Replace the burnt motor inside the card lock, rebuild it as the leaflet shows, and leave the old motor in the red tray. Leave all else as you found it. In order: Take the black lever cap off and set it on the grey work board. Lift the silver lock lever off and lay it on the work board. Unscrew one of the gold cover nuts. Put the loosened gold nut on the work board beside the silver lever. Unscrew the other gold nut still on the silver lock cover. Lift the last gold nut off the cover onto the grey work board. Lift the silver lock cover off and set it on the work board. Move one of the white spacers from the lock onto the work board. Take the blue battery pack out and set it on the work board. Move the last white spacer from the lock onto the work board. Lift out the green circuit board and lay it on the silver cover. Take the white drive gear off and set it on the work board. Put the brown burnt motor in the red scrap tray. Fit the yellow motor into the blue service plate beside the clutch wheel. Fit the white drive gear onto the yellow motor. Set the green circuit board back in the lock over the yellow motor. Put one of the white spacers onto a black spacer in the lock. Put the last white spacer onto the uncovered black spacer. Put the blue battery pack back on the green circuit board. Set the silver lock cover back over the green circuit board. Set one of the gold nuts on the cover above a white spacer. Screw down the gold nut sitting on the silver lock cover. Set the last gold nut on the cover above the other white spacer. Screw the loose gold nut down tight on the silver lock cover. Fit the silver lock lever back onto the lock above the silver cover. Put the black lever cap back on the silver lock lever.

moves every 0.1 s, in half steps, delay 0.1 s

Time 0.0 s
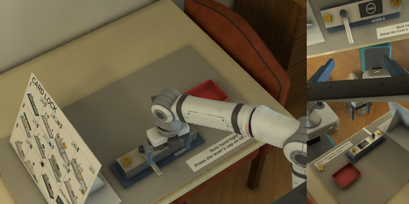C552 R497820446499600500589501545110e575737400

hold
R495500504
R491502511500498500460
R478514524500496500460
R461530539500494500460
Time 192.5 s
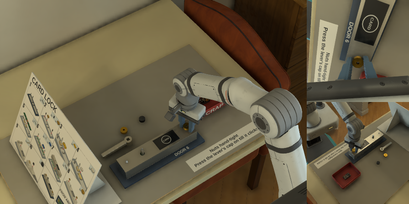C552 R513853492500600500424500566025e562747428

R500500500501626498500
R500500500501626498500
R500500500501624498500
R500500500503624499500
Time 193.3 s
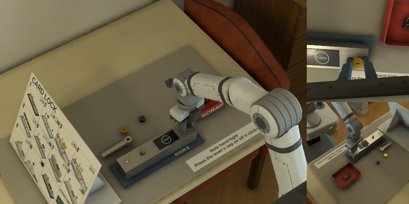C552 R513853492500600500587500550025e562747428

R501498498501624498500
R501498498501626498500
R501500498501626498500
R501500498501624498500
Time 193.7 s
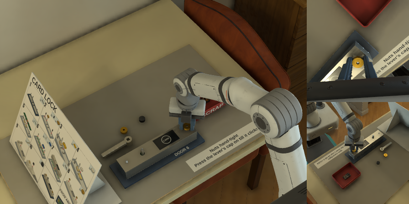C552 R513853492500600500593500463025e562747428

R501498498501624498500
R500498500501626498500
R500498500501626498500
R500498500501616498500
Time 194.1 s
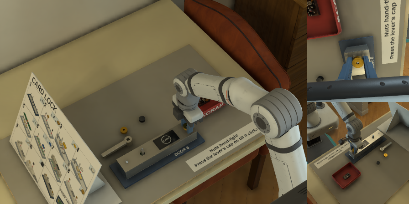C552 R513853492500600500540500408025e562747428

R500498500501574498500
R500498500500530500500
hold
R500498500500502500500
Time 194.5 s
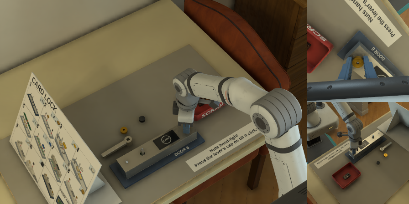C552 R513853492500600500486500401025e562747428

hold
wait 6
R500498500500530500500
R500498500500554500500
R501498498500544500500
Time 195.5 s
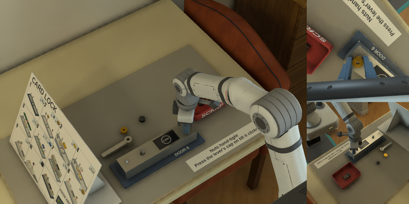C552 R513853492500600500473500404025e562747428

hold
hold
R500498500
R500498500500504500500
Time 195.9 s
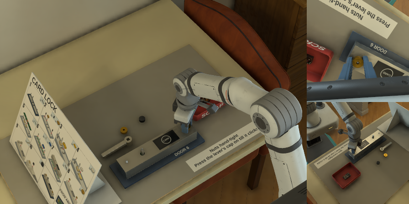C552 R513853492500600500460500408023e562747428

R500498500500528500500
R500498500501550498500
R501498498501542498500
R500498500500520500500
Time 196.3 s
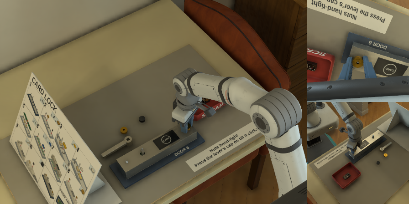C552 R513853492501600500440500420023e562747428

hold
hold
R500498500500502500517
hold
hold
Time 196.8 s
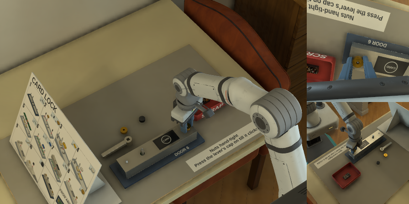C552 R513853492500600500438500421027e562747428

hold
hold
R501500498
hold
hold
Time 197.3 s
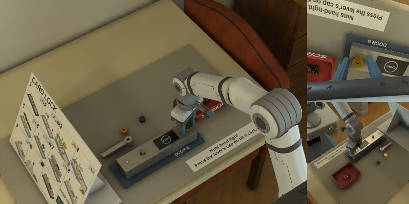C552 R513852492500600500438500422040e562747428

hold
R500480500
R500460500500498500500
R493442500500486500500
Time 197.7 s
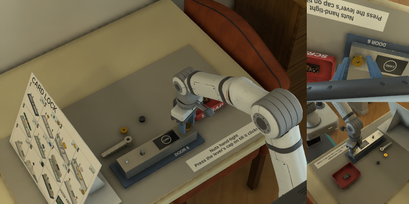C552 R513850492501600500438500422040e562747428

R482440503500470500500
R462466507500440500500
R445498508499412502500
R435522509497394501500
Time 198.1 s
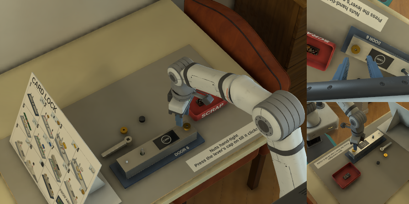C552 R508841493500600500465500406040e562746426

R433526509500388500500
R433526509500386500500
R433526509499386502500
R433526509499386502500
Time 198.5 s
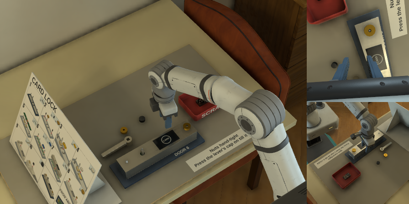C552 R493846495501600500543500410040e553752431

R433526509499386502500
R433526509499386502500
R433526509499388502500
R433524509499388502500
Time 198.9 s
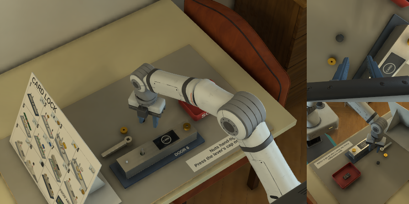C552 R479852497500600500595500470040e544759436

R431524508500386500500
R433526509500386500500
R438526508499392502500
R451520507499414502500
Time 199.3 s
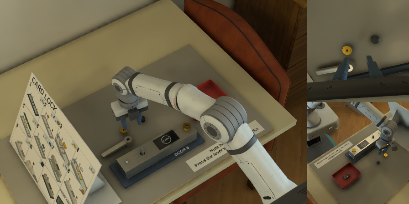C552 R465857498501600500587499549040e534769440

R466512505500442500500
R483506501500470500500
R494502501
hold
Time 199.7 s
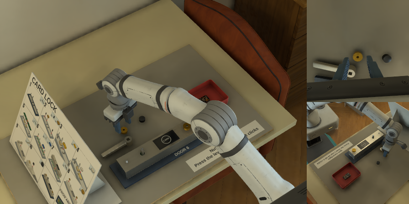C552 R459860499500600500564500577040e528776442

R500498500502500501500
hold
hold
R500514500
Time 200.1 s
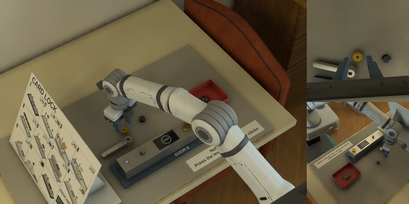C552 R459860499500600501564500577040e528776442

R500526500
R501532498
R500528500500500500474
R500518500
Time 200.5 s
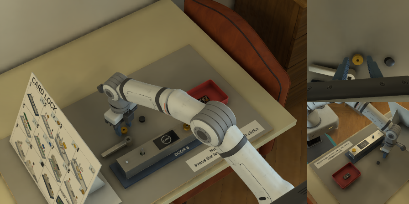C552 R459865499500600501564500577040e528777443

R500510500
hold
hold
hold
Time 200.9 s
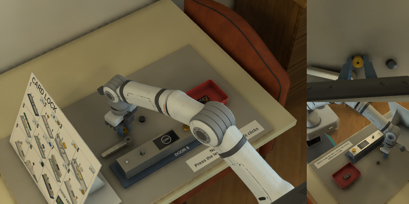C552 R459867499500600501564500577024e527778443

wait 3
R500502500
hold
hold
R501484498
R501466498500496500500
R502446489500480500500
R502442478500456500500
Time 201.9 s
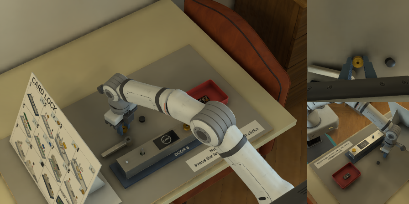C552 R459864499500600501563500578024e528777442

R504452464498428499500
R505470456498404499500
R506480449497392501500
R507482448499390502500
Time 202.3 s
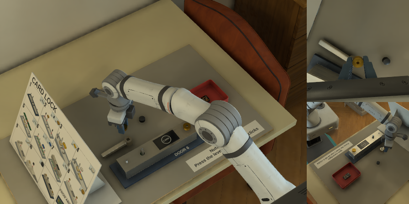C552 R460854491500600500510500599024e531768436

R507482448499390502500
R507482448498390499500
R505482447498390499500
R506482449500390500500
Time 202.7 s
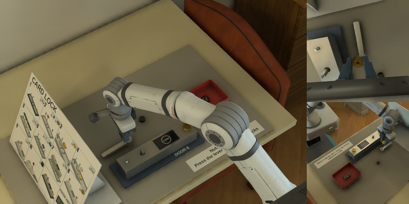C552 R461851482500600500444500583024e534763431

R506482449499388502500
R507482448497388501500
R507482448497390501500
R506484449500392500500
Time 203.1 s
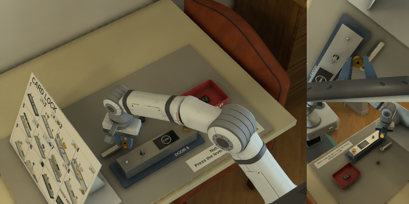C552 R463847469500600499400500508024e538757423

R506490454500398500500
R505500458499410502500
R504512472497440501500
R504520486498470499500
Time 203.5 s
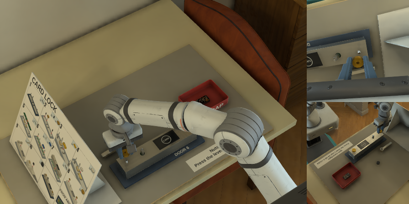C552 R464846460500600499418499443024e540754418

R500516496500488500500
R500506500
hold
hold
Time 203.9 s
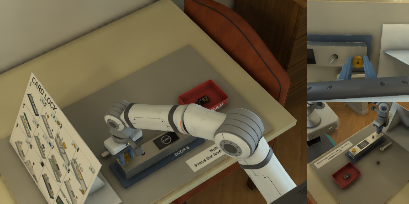C552 R464848459500600499423499436024e540754418

R500504500
R500506500
R500512500
R500514500
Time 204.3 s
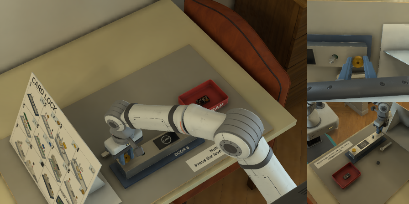C552 R464849459500600499423499436024e539754419

R500514500
R500508500
hold
R502504501
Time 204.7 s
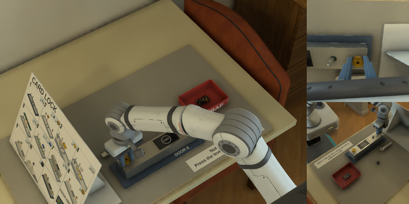C552 R464851459500600499423499436024e539755419

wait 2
R502504501501516498500
R502504501501538498500
R502504501501574498500
R502504501501606498500
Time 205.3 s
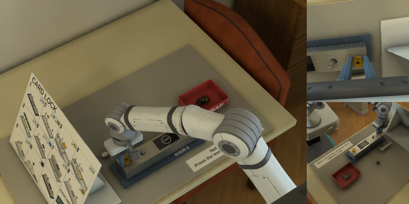C552 R464851459500600499409499459024e539755419

R502504501501622498500
R502504501501626498500
R502504501501626498500
R502504501501626498500
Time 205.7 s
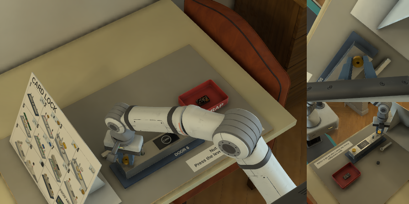C552 R464851459499600500410499544024e539755419

R502502501501626498500
R503502499501626498500
R503502499501626498500
R503502499500626500500
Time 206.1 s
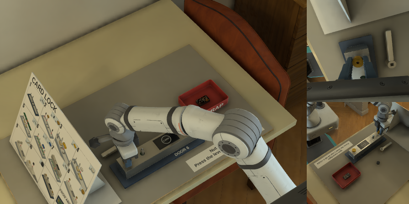C552 R464851459499600500468500595024e539755419

R503502499500626500500
R503502499500626500500
R503502499498626499500
R503502499499626497500
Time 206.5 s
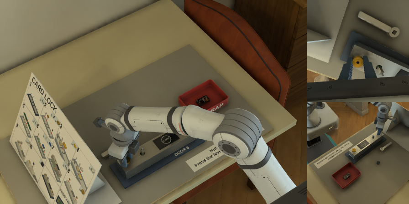C552 R464851459499600500563500578023e539755419

R503502499501626498500
R503502499501626498500
R503502499501626498500
R503502499501628498500
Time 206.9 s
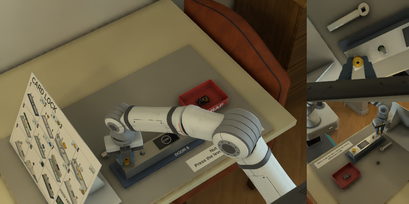C552 R464851459500600500600500500023e539755419

R503500499501628498500
R503500499501626498500
R503500499501626498500
R503500499501626498500
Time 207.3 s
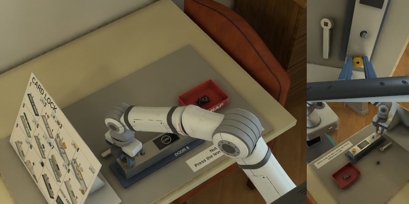C552 R464851459500600500562500421023e539755419

R503500499501626498500
R503500499501618498500
R503500499500576500500
R503500499500530500500
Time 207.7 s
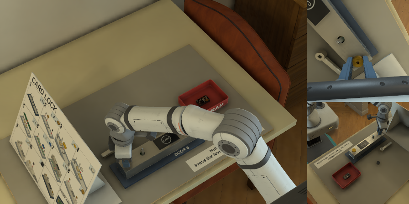C552 R464851459500600500494500400023e539755419

hold
hold
R503500499499486497510
R503500499498464499500
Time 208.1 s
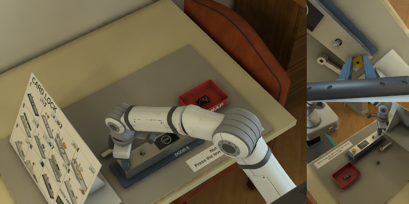C552 R464851459500600500489500401023e539755419

R503500499500426500500
R500498500500396500500
R498498499500380500500
R500500500499376502500
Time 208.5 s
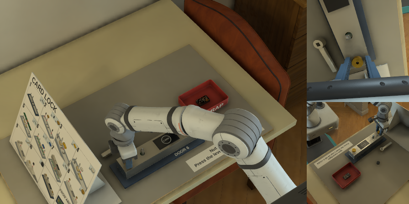C552 R464851459500600500545500411033e539755419

R500500500499374502500
R500500500498374499500
R500500500498376499500
R500500500499376502500
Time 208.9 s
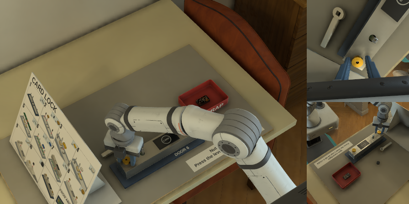C552 R464852459500600500598499480033e538755419

R500498500499376502500
R500500500500376500500
R500500500500376500500
R500500500500376500500
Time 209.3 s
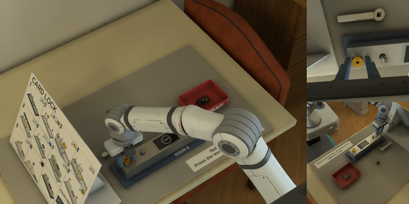C552 R464852459500600500570500572033e539755419

R500498500498374499500
R500500500498374499500
R500500500499376502500
R501500498499376502500
